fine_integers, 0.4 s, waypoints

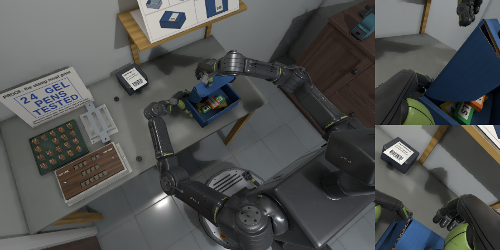R 567 15 944, -2 0 -100, 100 7 -2, 40, tips 16 20 124, 21 75 125, 4 76 126, -12 76 121, -28 78 109. L 558 66 799, -45 -66 -60, -82 57 -1, 96, tips 15 12 123, 21 -107 124, 4 -106 125, -13 -107 122, -28 -104 102. Base. Camera 179 386 1668, 31 -26 -91, -53 -85 6
56682,1532,94424,-21333,-22857,232,4041,1566,1987,12383,2083,7493,12550,388,7565,12551,-1223,7570,12130,-2791,7770,10886,55848,6612,79905,10527,-20159,5358,9600,1514,1220,12302,2053,-10678,12367,376,-10600,12543,-1253,-10653,12164,-2826,-10419,10225,0,0,0

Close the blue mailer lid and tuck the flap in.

53019,1191,91548,-22134,-23732,-1921,2643,1551,2410,12340,2083,7124,12450,390,7363,12449,-1223,6970,12130,-2791,7170,10886,55751,6599,79853,10483,-20163,5338,9600,1521,1218,12313,2146,-10579,12466,382,-10621,12540,-1247,-10607,12180,-2825,-10462,10261,4,17,0
